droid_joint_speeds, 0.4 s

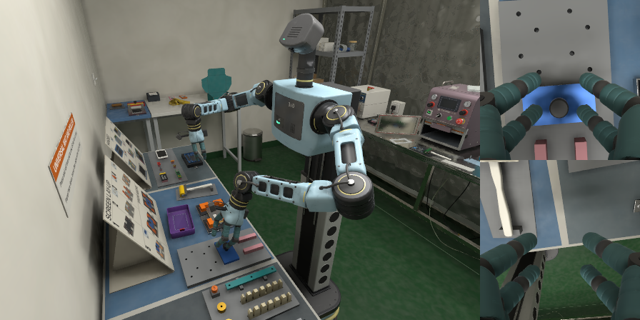R joints 34 66 -36 116 76 -102 138, 395 -310 145, -9 1 -100, -15 -99 0, 42, tips 19 -29 131, 19 29 131, -19 29 131, -19 -29 131. L joints 55 58 -79 119 42 -69 152, 474 197 76, 42 -3 -91, -8 -100 0, 35, tips 19 26 131, 19 -25 131, -19 -26 131, -19 26 131. Torso joints 787. Base. Camera 685 845 708, -36 -82 -45, -92 40 -1

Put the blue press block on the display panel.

[0.00, 0.00, 0.00, 0.00, 0.00, 0.00, 0.00, 0.62, 0.000, 0.000, 0.000, 0.000, 0.000, 0.000, 0.000, 0.000, 0.000, 0.000, 0.000, 0.000, -0.03, -0.01, -0.01, -0.03, -0.03, 0.04, 0.00, 0.68, 0.000, 0.000, 0.000, 0.000, 0.000, 0.000, 0.000, 0.000, 0.000, 0.000, 0.000, 0.000, 0.000, 0.000, 0.000, 0.000]
